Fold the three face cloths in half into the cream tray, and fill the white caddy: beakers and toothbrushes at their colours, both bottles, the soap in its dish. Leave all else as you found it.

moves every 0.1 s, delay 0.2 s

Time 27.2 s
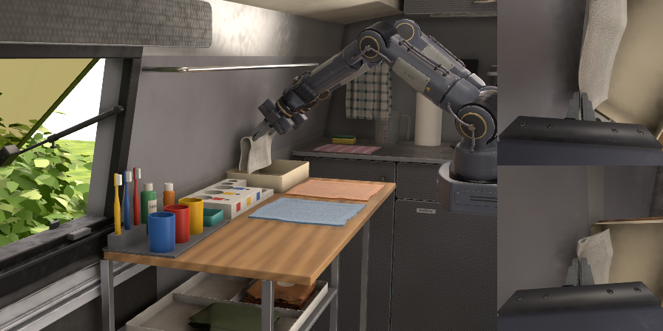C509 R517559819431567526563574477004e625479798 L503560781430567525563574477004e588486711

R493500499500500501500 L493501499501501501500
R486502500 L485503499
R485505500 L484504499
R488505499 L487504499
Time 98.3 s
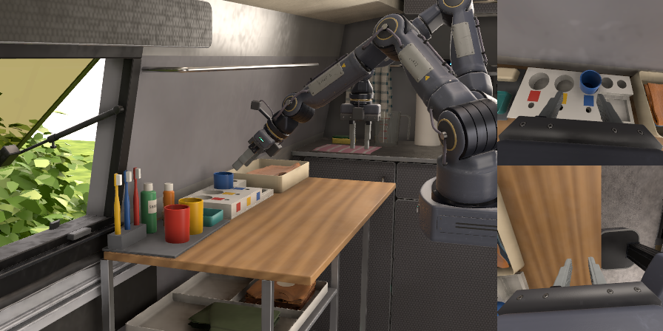C509 R583563748500600500594500465030e647460743 L495570711434571525535500594064e590484669

L497498454
L495497451
L493498452
L492498453
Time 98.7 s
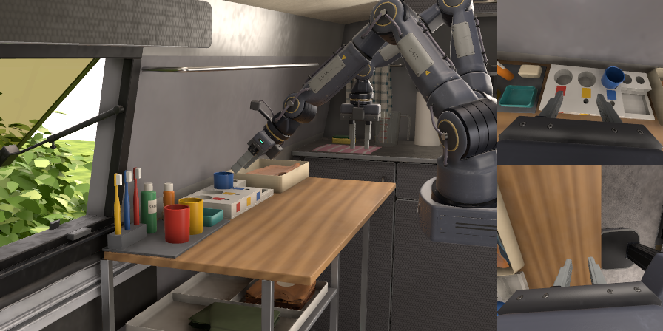C509 R583563748500600500594500465030e647460743 L494569692434571525535500594064e586475659

L490498455
L489499457
L488500460
L487501462
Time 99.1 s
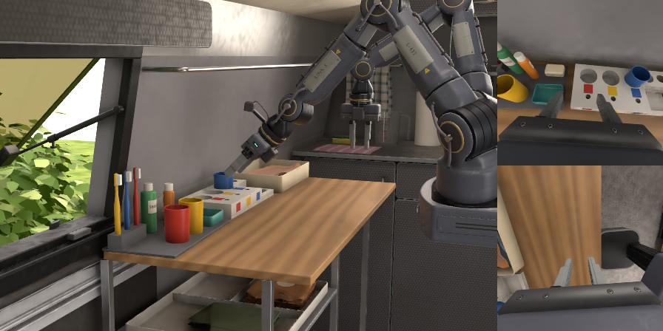C509 R583563748500600500594500465030e647460743 L489569672434571525535500594064e578468643

L485503459
L485505458
L485506459
L486507460
